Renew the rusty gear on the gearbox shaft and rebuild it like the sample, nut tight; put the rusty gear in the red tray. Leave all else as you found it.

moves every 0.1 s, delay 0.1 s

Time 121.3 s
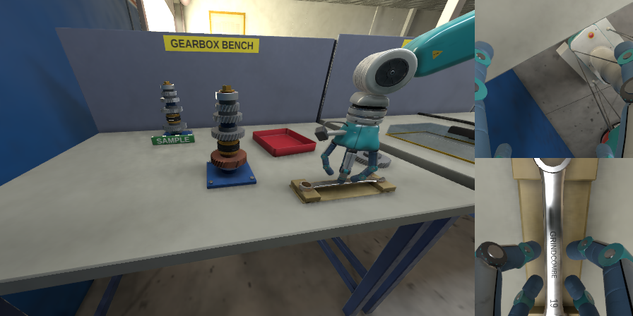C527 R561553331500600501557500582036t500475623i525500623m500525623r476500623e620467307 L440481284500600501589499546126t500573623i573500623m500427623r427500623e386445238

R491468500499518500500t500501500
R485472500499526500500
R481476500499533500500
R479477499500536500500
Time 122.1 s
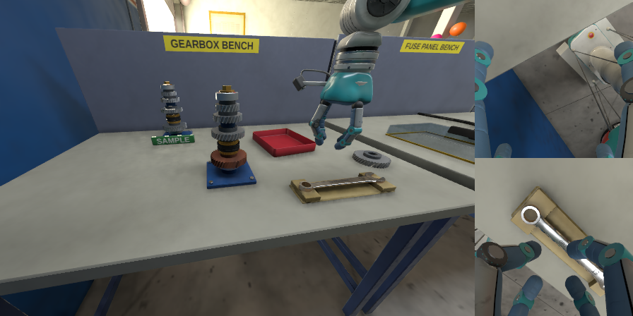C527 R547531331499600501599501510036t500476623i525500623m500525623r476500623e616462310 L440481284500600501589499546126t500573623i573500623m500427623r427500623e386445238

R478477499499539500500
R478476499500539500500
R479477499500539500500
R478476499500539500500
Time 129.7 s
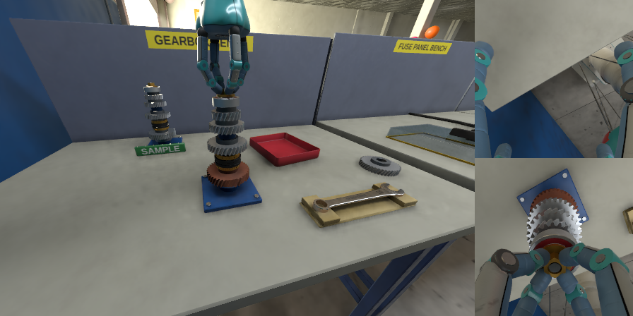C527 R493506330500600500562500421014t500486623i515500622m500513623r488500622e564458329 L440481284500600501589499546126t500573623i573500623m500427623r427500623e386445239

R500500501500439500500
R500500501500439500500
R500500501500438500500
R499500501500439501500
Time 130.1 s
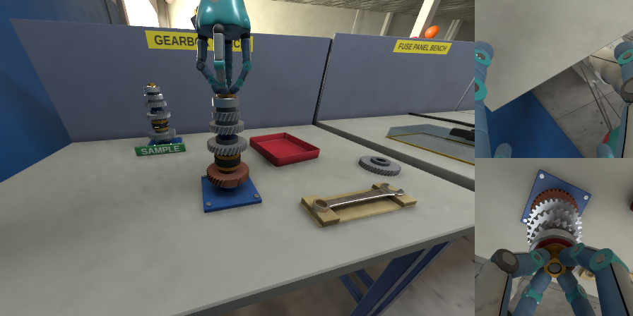C527 R493506330500600500600500499014t500486623i515500622m500513623r488500622e564460330 L440481284500600501589499546126t500573623i573500623m500427623r427500623e386445239

R499500501500439501500
R499500500501439501500e500501500
R498500500501438500500
R498500500500439500500
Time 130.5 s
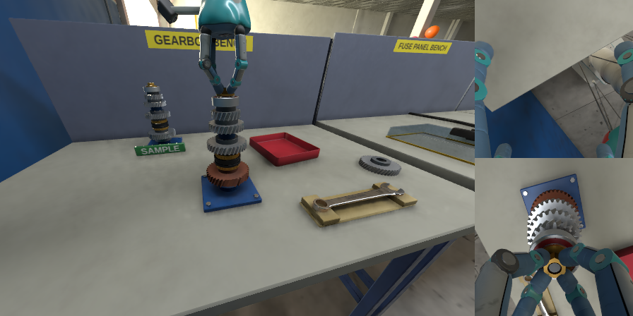C527 R493506331500600500563500577014t500486623i515500622m500513623r488500622e564462330 L440481284500600501589499546126t500573623i573500623m500427623r427500623e386445239

R498500500500439500500
R498500499500439501500i479501488m499478486r523501485
R498500499500438501500i479501488m499477485r523501485
R498500499500438501500
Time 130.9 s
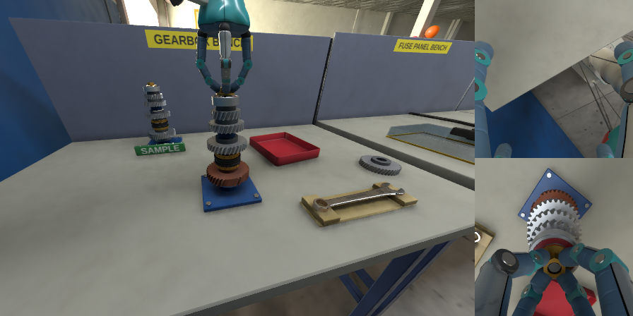C527 R493506331500600500480500598014t500486623i515500622m500513623r488500622e564463330 L440481284500600501589499546126t500573623i573500623m500427623r427500623e386445238

R498500498500438500500i479501488m499477485r523501485
R499500498501439500500i479501488m499477485r523501485
R499500498500439501500i479501488m499477485r523501485
R499500498500452501500i479501488m499477485r523501485
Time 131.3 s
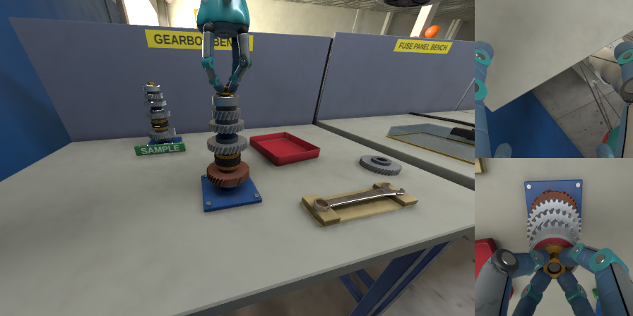C527 R493506331500600500406500535014t500486623i515500622m500513623r488500622e563466330 L440481284500600501589499546126t500573623i573500623m500427623r427500623e386445238

R500500498500476500500i479501488m499477485r523501485
R500500498500493500500i479502488m499477485r523501485
Ri479502488m499477485r523502485
Ri479502488m498477485r523502485
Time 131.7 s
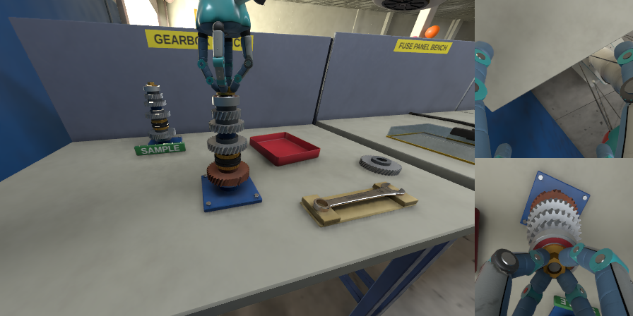C527 R493506331500600500401500513014t500486623i515500622m500513623r488500622e563466330 L440481284500600501589499546126t500573623i573500623m500427623r427500623e386445238

R500500498500501500500t500510496i489501495m499488494r513501494 L502500499502500499500t500492500i491500500m500509500r509500500
R500499498500503500500t500499500i499500500m500499500r501500500 L503502500506501498500t500488500i488500500m500512500r512500500
R500499498500506500500t500498500i501500500m500501500r499500500 L506506501511502496500t500489500i489500500m500511500r511500500
R500498498500509500500t500497500i502500500m500503500r498500500 L508511502517503494500t500491499i490500499m500510499r510500499
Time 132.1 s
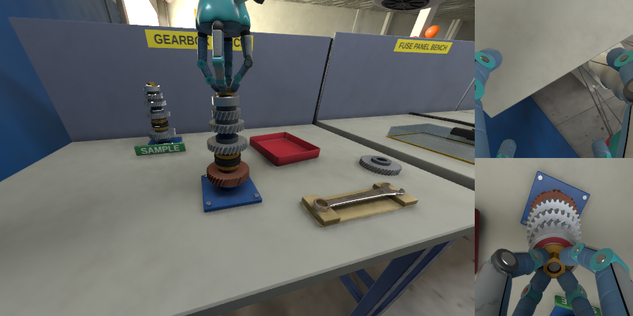C527 R493506331500600500401500517017t500484624i517500623m500514624r486500623e563466330 L441483285503600509590493544110t500562623i562500624m500438624r438500624e384447237

R500498498500521500500t500497499i503500499m500504499r497500499 L510514502521504493500t500494500i490500500m500510500r510500500
R500498499500541500500t500497499i504500499r497500499 L511515503523505492500t500495500i496500500m500504500r504500500
R501498499500556500500i502500500m500503500r497500499e503492499 L512516504523505491500t500495500i495500500m500505500r505500500
R501499499500561500500i499500500 L512517504523505490500t500501501i492500500m500508500r508500500
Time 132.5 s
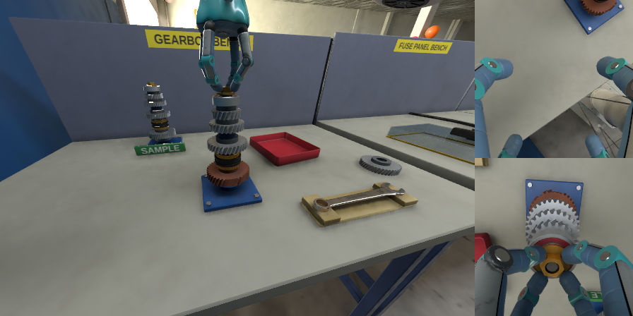C527 R493505331500600500417500556023t500481623i519500622m500517623r482500623e563466330 L446488287514592536590473534097t500556623i555500623m500445623r445500623e378452232

R501499499500561500500i499500500m500502500r498500500 L512517504523504490500t500486501i471500497m500529497r529500497
R500498499500561500500m500502500 L512517504523504489500t500498500i499500500m500501500r501500500
R500498499500560500500i501500500 L512517504522505489500t500498499i506500500m500494500r494500500
R500499499500562500500i501500501 L512518504523505489500
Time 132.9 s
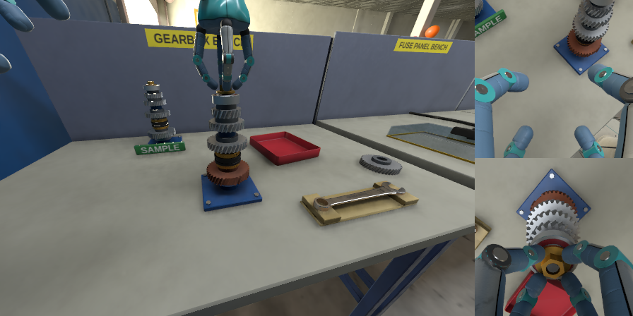C527 R493505331500600500491500600026t500480623i519500622m500519623r481500623e564462330 L451495290530572562586451515076t500549624i541500623m500459623r459500623e372464225

R501499500500562500500 L512518505523505488500
R501498500500561500500 L513518505523505488500
R501498499500561500500 L513518505522505488500
R500499499500562500500 L514518504522505487500e515581472
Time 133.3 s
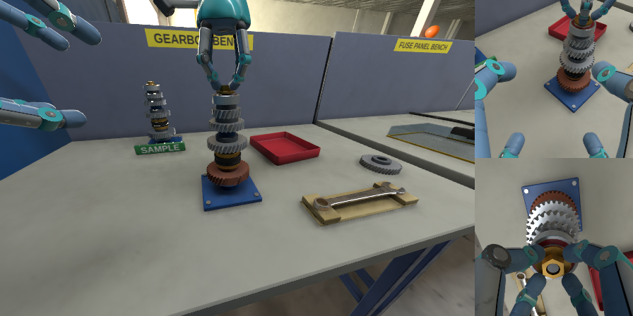C527 R493505331500600500580500560026t500480623i520500623m500520623r481500623e564460330 L458503293548537580574434486089t500552623i551500623m500449623r449500623e369493216

R500499499500561500500 L513518505522505487500e527589465
R500498499500561500500 L513519505521505486500e541590460
R501499499499561500500 L514521506520504486500e548578463
R501498499499561500500 L515520508520504486500e547558473
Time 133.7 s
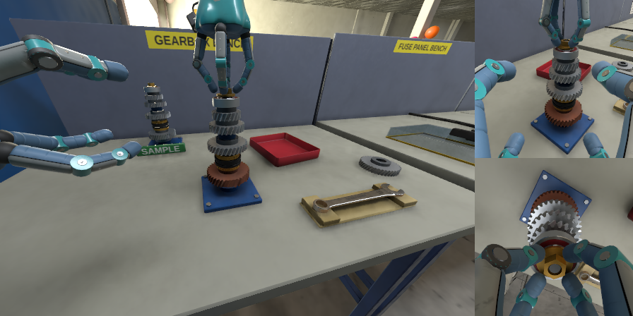C527 R493506331500600501599500486026t500480623i520500623m500520623r480500623e564459330 L462510295557505582560429463090t500552623i551500623m500449623r449500623e379522205

R501499499500561499500 L517521510518504487500e540539487
R500499500500561499500 L518522514514503490500
R500499500500561500500 L519522517509502493500
R501499500500561500500 L520520519506502496500
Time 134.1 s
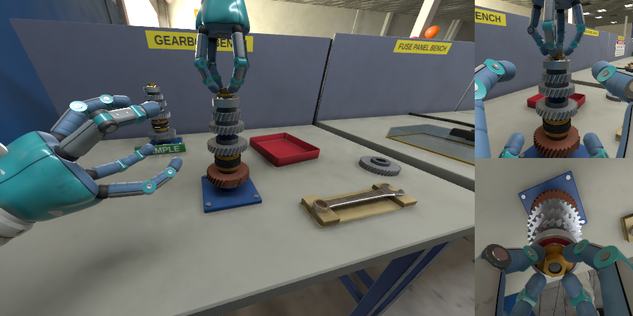C527 R493506331500600500551500414026t500480623i520500623m500520623r480500623e564457329 L469519301559477577546431444090t500552623i551500623m500449623r449500623e397541199

R501498499500561500500 L520519520503501498500e515503523
R500498499500561500500 L519519521e512500526
R500499499500561500500 L516517520499500501500e511499523
R500500499500561499500 L514513515e509498518
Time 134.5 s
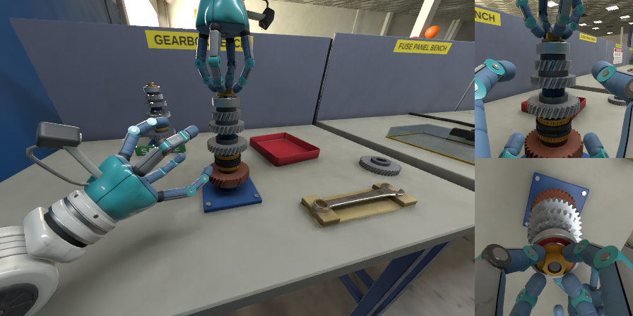C527 R493506331500600500465500406026t500480623i520500623m500520623r480500623e565454328 L477527310559472576544432441090t500552623i551500623m500449623r449500623e404543208

R500500499500561500500 L509508509499500501500
R500500499500561500500 L504503503
R501499499500548500500
R501499500500524500500
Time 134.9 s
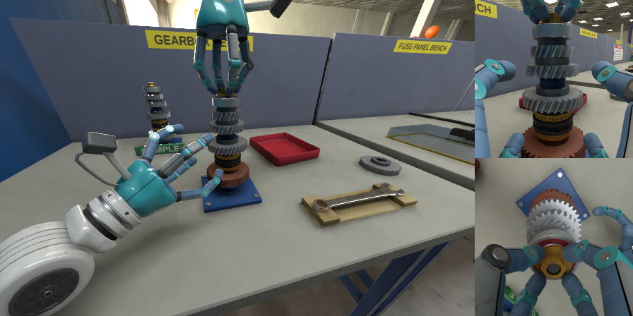C527 R493506331500600501404500474026t500480623i520500623m500520623r480500623e564451328 L480531314559473576544432442090t500552623i551500623m500449623r449500623e407542214

hold
R500499499
hold
R500498498500499500500t500504500i495500500m500496500r504500500
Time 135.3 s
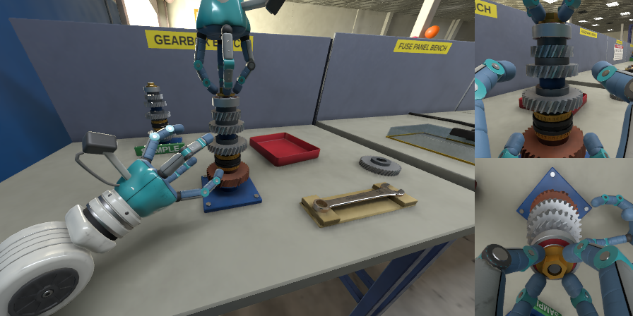C527 R493507331500600500402500479026t500480623i520500623m500520623r480500623e564451328 L480531314559474576544432442090t500552623i551500623m500449623r449500623e407542214

R500498498500498500500
R500498499499497500500t500504500i495500500m500496500
R500498499499497500500t500501500m500495500r499500500
R500499499500496500500t500499500i499500499m500495500
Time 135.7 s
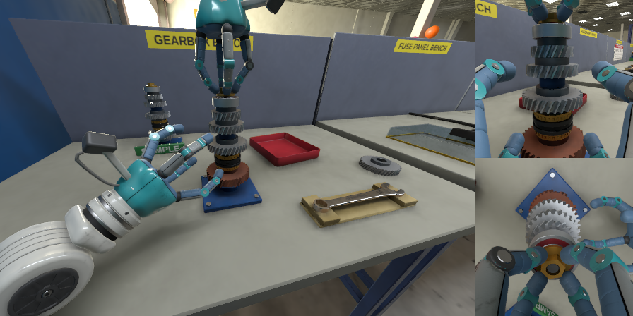C527 R493506330500600500403500476020t500483623i517500624m500517623r482500623e564451328 L480531314559474576544432442090t500552623i551500623m500449623r449500623e407542214

R500499499501494500500t500504498i494500497m500496498r505500498
R500499499500481500500t500510495i485500493m500488493r514500494
R501499499500460500500t500514494i481500490m500483490r518500491
R501499500500444501500t500513494
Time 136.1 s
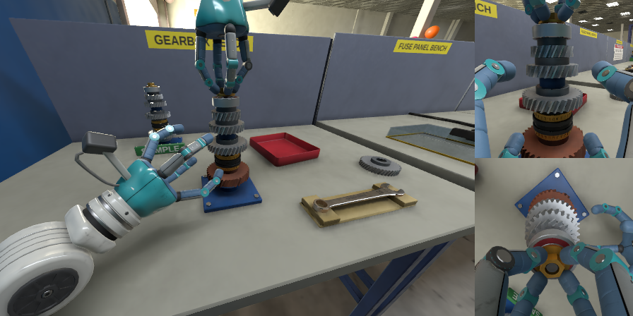C527 R493506330500600500415500447016t500484623i516500624m500513622r485500622e564452328 L480531314559474576544432442090t500552623i551500623m500449623r449500623e407542214

R500499500500439501500t500514493i478500488m500484491r517500491
R500499500500439501500t500514492i477500486m500483490r518500490 L500499500
R499499500500439501500t500516491i475500484m500481488r520500488e500504501
R499499500500439501500t500517491i474500484m500480488r521500488
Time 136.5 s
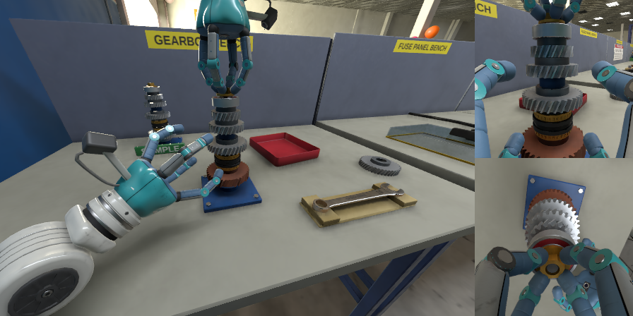C527 R493506330500600499477500403016t500484623i517500624m500513622r486500622e564455329 L480531314559474576544432442090t500552623i551500623m500449623r449500623e407542214

R499499499501439501500
R499499499500439501500
R498499499500439501500
R498499499500438502500
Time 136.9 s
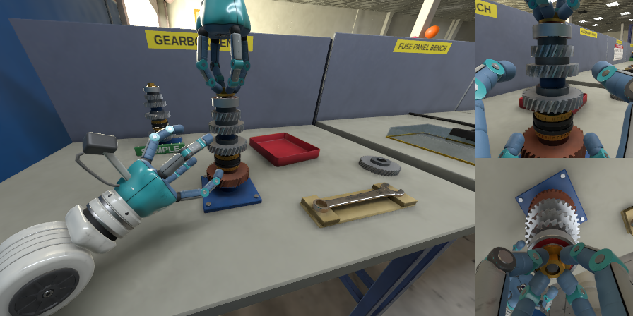C527 R493506330501600500562499421015t500485623i517500624m500513622r486500622e564457329 L480531314559474576544432442090t500552623i551500623m500449623r449500623e407542214

R498499499499439501500
R498499499499439501500
R498499498499438501500
R499499498500439501500
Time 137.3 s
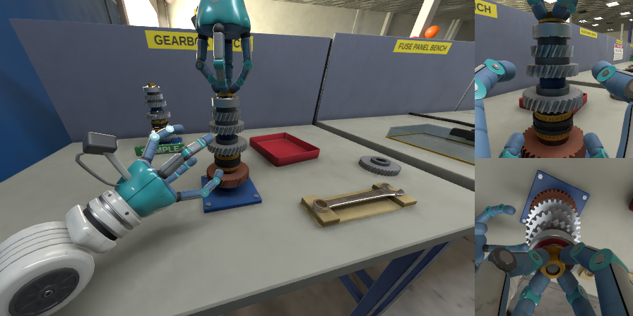C527 R493506331500600500600500498015t500485623i517500624m500513622r486500622e564460330 L480531314559474576544432442090t500552623i551500623m500449623r449500623e407542214

R499499498500438501500
R499499498499438501500e501502500
R499499498499438500500
R499499497499440500500
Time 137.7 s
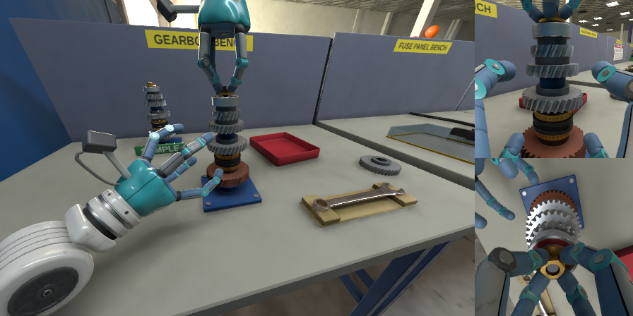C527 R493505331500600500563500577015t500485623i517500624m500513622r486500622e564461330 L480530314559474576544432442090t500552623i551500623m500449623r449500623e407542214

R499499497499439500500
R500499497500438501500
R500499497500438500500i473500483m501480488r521500487
R500499498500439500500m501480488
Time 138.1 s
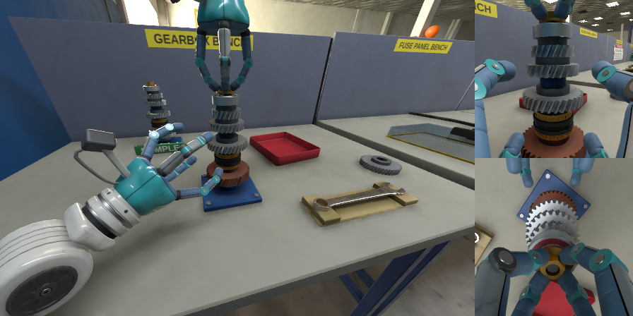C528 R493505331499600500479499598015t500485622i516500624m500513622r486500622e564463330 L480530314559474576544432442090t500552623i551500623m500449623r449500623e407542214

R500499498500439500500m501480488
R500499498500438500500m501480488
R500499498500438500500m501480488
R500499498500453500500m502481488
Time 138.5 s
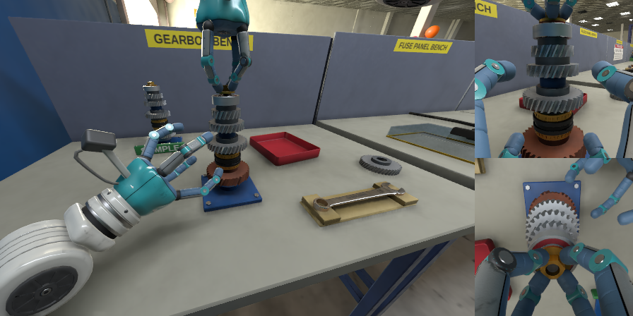C527 R493505330500600500410500544015t500485623i516500624m500513622r486500622e563465330 L480530314559474576544432442090t500552623i551500623m500449623r449500623e407542214

R500499499500476500500m502481488
Rm502481488
Rm502481488
Ri473500482m502481488
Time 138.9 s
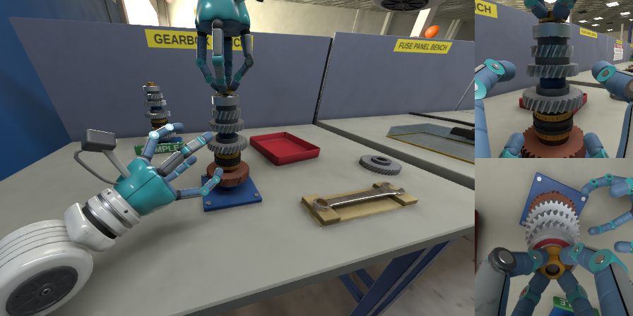C527 R493505331500600499401500514015t500485623i516500624m500513622r486500622e563466330 L480530314559474576544432442090t500552623i551500623m500449623r449500623e407542214

Rt500508496i485500493m501490495r511500495
R500498499501502500500t500499500i499500500m500499500r501500500
R500497499501505500500t500498500i502500500m500501500r499500500
R500497499500508500500t500497500i503500500m500502500r497500500
R501497499500521500500t500497500i505500500m500503500r497500500
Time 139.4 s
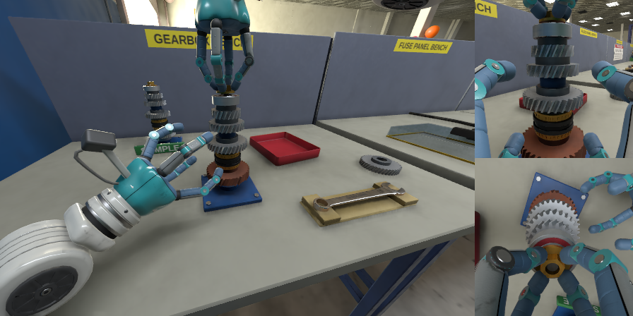C527 R493505330500600500402500520020t500482623i517500624m500515623r483500623e563466330 L480530314559474576544432442090t500552623i551500623m500449623r449500623e407542214

R501498499500541500500e503493499
R501498499500555500500t500499500m500502500r499500500 Le499497500
R501498499500560500500i502500500m500502500r499500500e500497500
R500498499500561499500m500503500r498500500
